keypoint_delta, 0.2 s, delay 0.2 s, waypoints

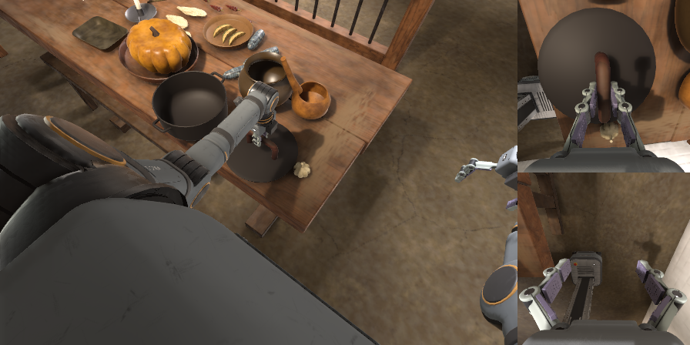R 529 604 266, 0 100 0, 79 0 -61, 106. L 5 760 531, -2 99 14, 62 -10 78, 20. Camera 838, 0 88 47, 100 0 0

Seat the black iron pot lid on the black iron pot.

R500500499500499501500500501 L498450503488502485513498516
